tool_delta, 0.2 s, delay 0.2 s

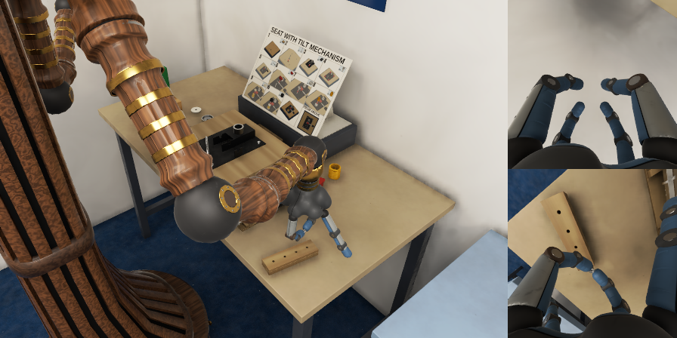R 124 911 849, 0 100 0, 62 0 79, 8, tips 0 -14 163, 142 0 161, 0 14 163, -138 0 165. L -683 683 1728, -13 66 74, 26 74 -62, 53, tips 0 36 179, 36 0 179, 0 -36 179, -36 0 179. Base. Camera 1772, -1 62 78, 100 2 0

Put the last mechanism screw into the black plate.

R577547461500500500498t500500500i500500500m500499499r495500495 L500500501i500500499m500500499r500500499 B500500500
